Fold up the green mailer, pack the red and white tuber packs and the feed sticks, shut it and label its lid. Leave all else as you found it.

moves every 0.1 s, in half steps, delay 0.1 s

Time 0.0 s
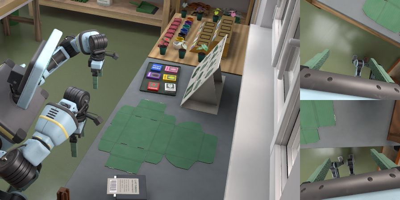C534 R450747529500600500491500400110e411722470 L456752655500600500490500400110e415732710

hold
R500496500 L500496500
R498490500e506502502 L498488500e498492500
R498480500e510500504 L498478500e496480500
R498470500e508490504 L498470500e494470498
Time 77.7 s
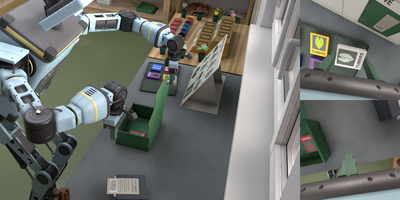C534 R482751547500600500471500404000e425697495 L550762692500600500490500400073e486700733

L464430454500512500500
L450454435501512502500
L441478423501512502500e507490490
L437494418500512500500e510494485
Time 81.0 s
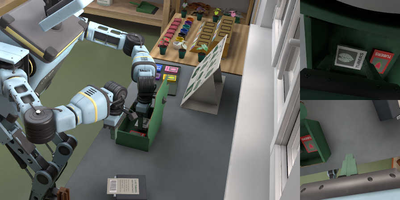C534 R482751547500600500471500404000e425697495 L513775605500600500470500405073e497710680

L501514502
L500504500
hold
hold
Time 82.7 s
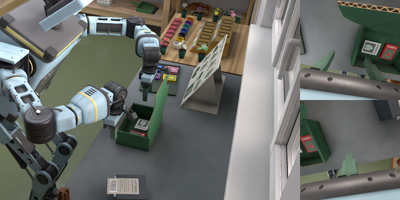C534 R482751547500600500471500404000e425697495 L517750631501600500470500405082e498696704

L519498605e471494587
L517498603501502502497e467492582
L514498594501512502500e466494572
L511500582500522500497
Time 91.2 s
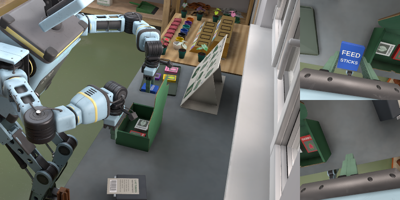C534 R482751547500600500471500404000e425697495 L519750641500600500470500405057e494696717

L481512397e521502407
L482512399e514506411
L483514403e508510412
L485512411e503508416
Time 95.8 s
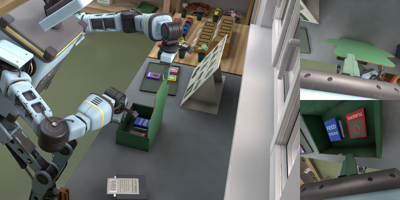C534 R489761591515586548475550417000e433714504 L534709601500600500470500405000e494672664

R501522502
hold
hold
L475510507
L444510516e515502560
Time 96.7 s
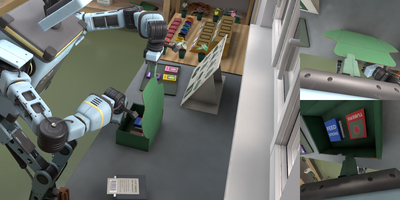C534 R489761591515586548476551417000e433714504 L518711606501600500469500405000e497672677

L471538508
L490544503
L506560498
L512574497
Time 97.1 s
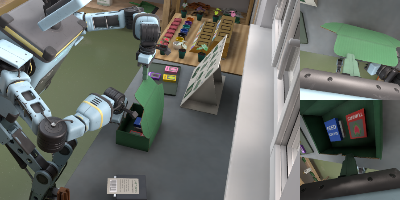C534 R489761591515586548476551417000e433714504 L512717608500600500469500405000e498675682

L515566496
L521556492
L528552490e502522491
L534550488e501518487
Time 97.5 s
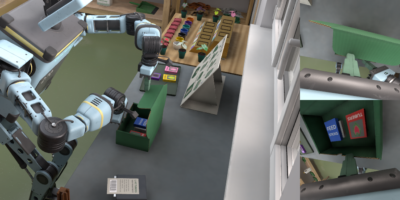C534 R489761591515586548476551417000e433714504 L515729607500600500469500405000e499683682

L538540489e499514484
L540528489
L537518490
L527512492
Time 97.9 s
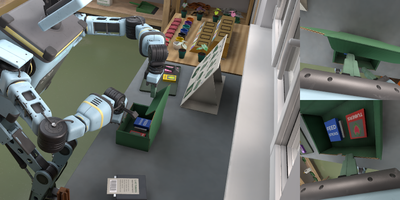C534 R489761591515586548476551417000e433714504 L523736604500600500469500405000e499685678

L515508496
hold
hold
L504502501
hold
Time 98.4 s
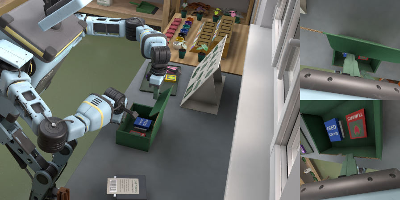C534 R489761591515586548476551417000e433714504 L525737603500600500469500405000e499686676

hold
L487500504
L467498509
L443492518
L431488528498500501500
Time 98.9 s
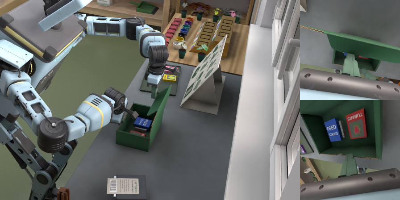C534 R489761591515586548475551417000e433714504 L521736605500600500469500405000e499686678

L461492544488500503500
R499518502 L500502560477500508500e499516598
R499504502 L529512575472500510500e490526617
R498488499 L545514579468500511500e482536613
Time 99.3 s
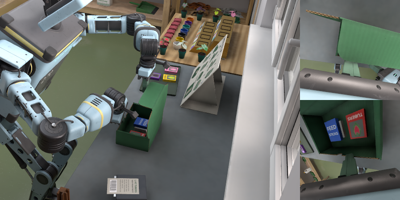C534 R489761591515586549476551417000e433714504 L513735614498600491470491405000e499688694

R496466478 L550516580466500512500e473538610
R492452450 L547516578466500512500
R489458426e453468457 L546510568465500510500
R490472412500500500500e441472454 L548510553467498509500
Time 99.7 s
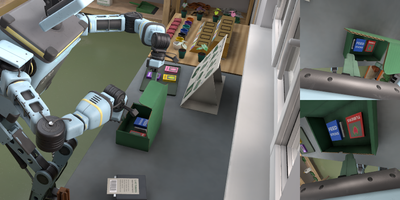C534 R488755586515587548475550417000e430711501 L523738631490594467471465411000e494696718

R500474404 L562510522481494505500
R513472407 L575508493494488502500
R529468411 L564504478498488501500
R543466417 L543502477500492500500
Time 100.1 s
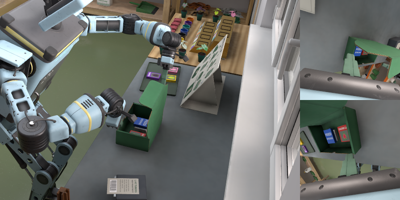C534 R488748566515587548475550417000e419706493 L537740637488587451477450416000e492700721

R554466426 L521500486
R563472436500502500500
R573480456500508500500e539488520
R578490476500512500500e549488528 L500502500
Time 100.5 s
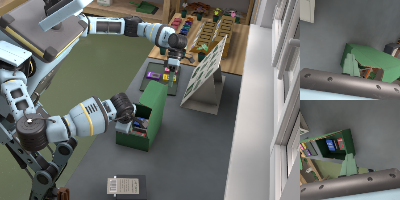C534 R500741549515586548475550417000e421703493 L543740634489586451480450416000e494700716

R566496490498512501500
R545500498498508499500
R523502500499504498500
hold
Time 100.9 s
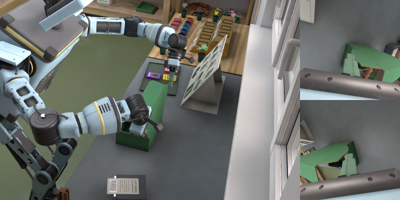C534 R513740546518587547468550419000e430701499 L543740634489587451480450416000e494700716

hold
R501500502
L499500498
R502500508 L493498491500498500500
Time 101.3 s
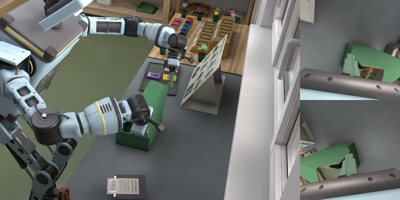C534 R514740546519587547468550420000e431701499 L543740634489587451480450416000e494700716

R502500514 L489496484
R502500514 L491498484
R501500512 L492500488
R489502512 L484500494
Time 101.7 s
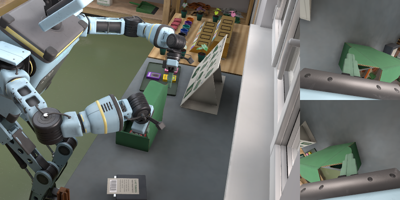C534 R515740548519587546468550420000e431701500 L541740631490587451481450415000e495700715

R476502517 L470502498e495496518
R469502523500496500500 L462502496498502501500
R468504528 L457502494498504501500
R471504535502494501500 L455502488498508501500
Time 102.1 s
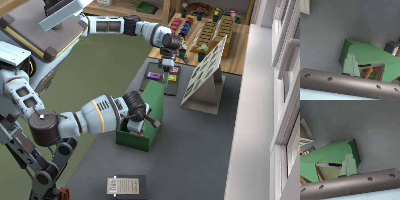C534 R510740551518587546469549419000e429702498 L535740632490587451481450415000e493700719

R471502544502490501500 L453502480501510502500
R479502552502490499500e505500505 L456500469501510502500
R487502558502490499500e515496510 L459500460498508501500
R498502559 L465500452498506501500
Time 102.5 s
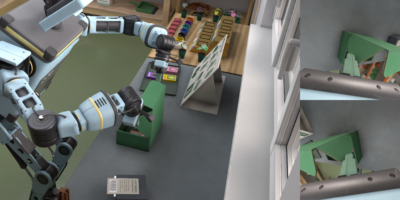C534 R504740560516587547474550417000e428702498 L525740627487587452475451417000e493700720

R507502554 L475502449
R516500548 L488500451
R519500536500500500500 L497500459
R520500526 L501500468
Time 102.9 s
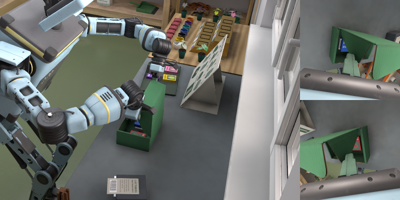C534 R506740571514587548475550417000e434702502 L521740617485587452474450417000e495701713

R518500518 L503500474
R511500509
R503500503 L501500496
hold
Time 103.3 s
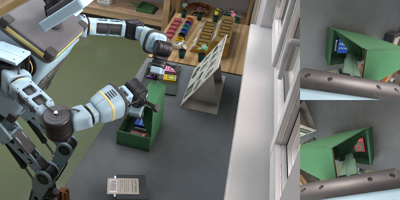C534 R509740574514587548475550417000e438702505 L521740613485587452474450417000e497701708

R498500499 L501500502
R485500483 L498500521e494494523
R473500464 L496500545e489494541
R475500447 L506500559e485498548
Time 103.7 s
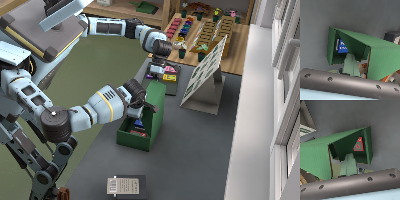C534 R507740572514587548475550417000e436702504 L521740616485587452474450417000e496700710

R484500438 L521500560
R497500437 L534500555
R510496441 L542496544
R533470455 L551470519
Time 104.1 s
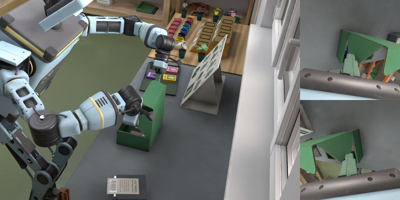C534 R504740559514587548475550417000e429703498 L526740628485587452474450418000e493700719

R550446471 L557446494
R536460488e528472517 L537460490
R512488497 L512488497
hold
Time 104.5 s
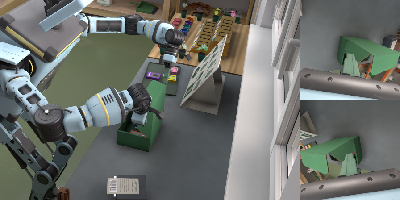C534 R512733553514587548475550417000e433698501 L536732628485587452474450417000e495697714

hold
R519500515 L508500477
R534500532 L512500455
R529500537 L505500453e510492462
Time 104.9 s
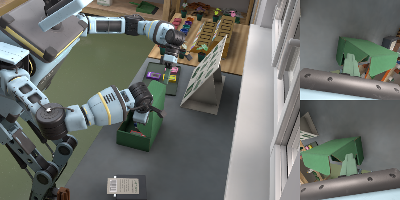C534 R515732556514587548475550417000e435698502 L537732625485587452474450417000e496697712

R516500535 L496500464e506494476
R508500529 L490500472e505494482
R505500524 L491500476e503498487
R505500517 L495500481
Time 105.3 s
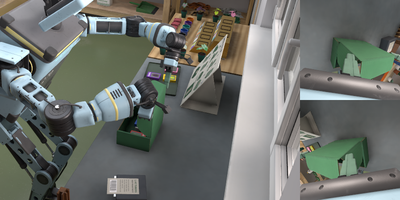C534 R518732562514587548475550417000e440698507 L536732618486587452474450417000e498696705

R504500515 L496500485
R503500512
hold
hold
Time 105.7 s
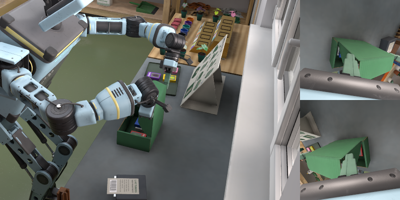C534 R519732564514587547474549417000e441697508 L536732616486587453474451417000e498696704

L495500491
R499500511501500496500 L493500491497502497500
R487502514498500484500 L481502497494502485500
R472506518494498471500 L467506501490502472500
R464510521492498463500 L459508503488502464500
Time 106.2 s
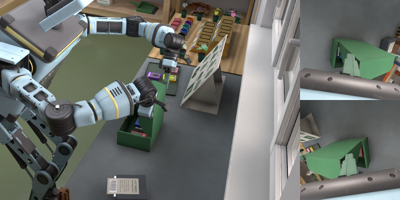C534 R518732564519587545476549416000e439698506 L535732617490587452471451417000e497696707

R464512519492498463500 L459512503488502464500
R466516518490498463500 L461516503486502465500
R466518518490498463500 L461518503486502465500
R468522519490498463500 L463522502488502466500
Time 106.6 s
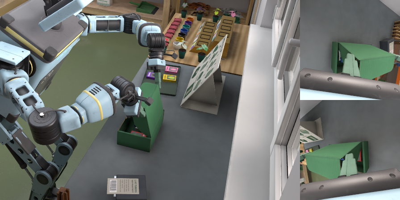C534 R510734566542582538490546412000e428700497 L527733619514582445458454422000e492698721

R470524519490498465500 L466526503488502466500
R469528517490498465500e465524485 L466530503488502464500
R473530516490498463500 L467532501490502463500
R475532515490496463500 L471534500490502465500
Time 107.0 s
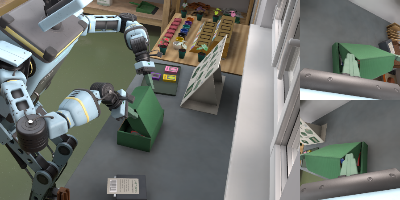C534 R503738569564570531502539408000e419705492 L520737621535570438446461426000e486703731

R478534517493496467500 L473536499489502468500e476542519
R474542518496498480500 L471544502493502481500
R472552518 L468554503
R476556517 L471560500
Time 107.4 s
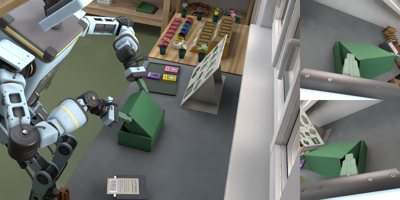C534 R497745570578556527510532406000e411714491 L514744623549556434438469428000e481711736

R482554516 L476556496
R491534513 L486536494
L492516492
R501502510
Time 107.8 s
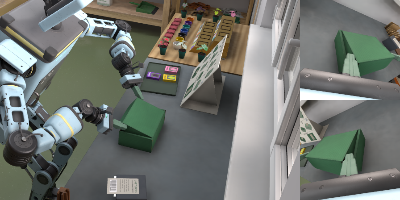C534 R493755572578556527510532406000e408720492 L510754624549556434438469428000e478718737

L496504493500502500500
hold
hold
R499500504498490501500 L497504503502508501500
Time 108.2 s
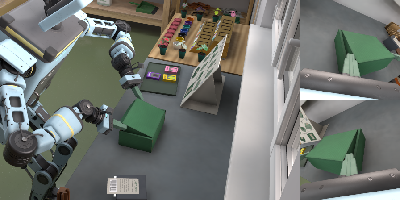C534 R493756572578556527510532406000e408720492 L510755624550556434438470428000e478718737

R496500499494484502500 L500504515509514502500
R493502490490478503500e489462484 L507500531515520502500
R490502480487472504500 L511490540521524500540
R489500476485470506500 L510474528523526500540
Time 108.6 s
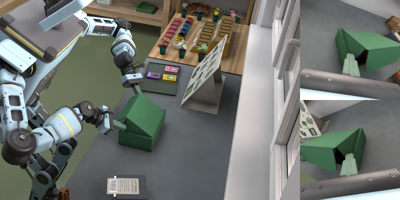C534 R492756571574558533519528406000e407716490 L510755627543560433432474432000e477713740

R491500476485468506524 L507462510523526500540e517440493
R498496478485468504500 L508454498525528499540e524442483
R503492482483468505500 L507448496525528499529e525446476
R509488487483466507500 L505446496525528501500
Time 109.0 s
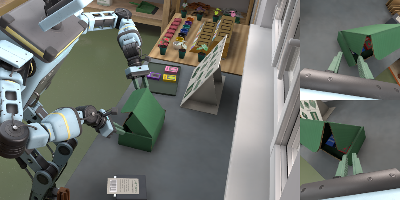C534 R490756566563565542540518410021e404705487 L512747631531571437419486443049e480700741

R514486490483466507500 L507446496525528501500
R516486491483468505500 L507446494525528499500
R515488494483466505500 L504448493525530499500
R513492496483466507500 L503452489523530502500
